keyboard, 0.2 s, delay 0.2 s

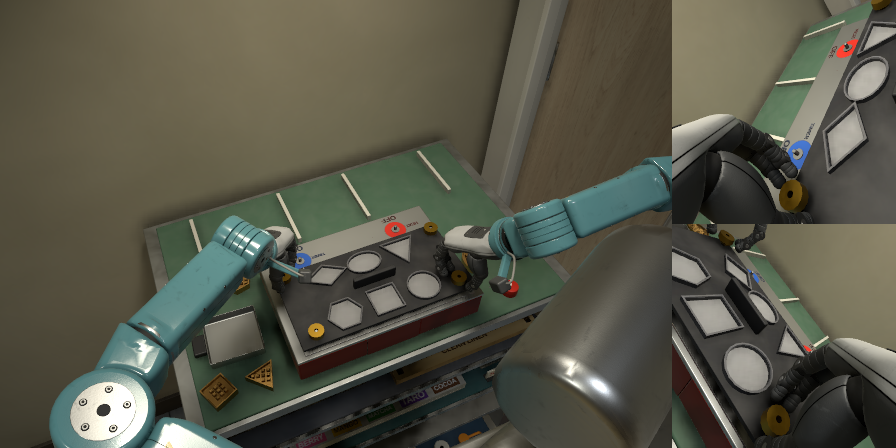R 187 745 564, 0 100 0, -66 0 75, 34, tips 15 22 124, 24 71 125, 6 71 125. L -117 745 574, 0 100 0, -14 0 -99, 34, tips 15 -22 124, 24 -71 125, 7 -71 126. Base. Camera 1683, -2 73 68, 100 3 0

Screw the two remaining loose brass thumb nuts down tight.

R> q20 L> q20
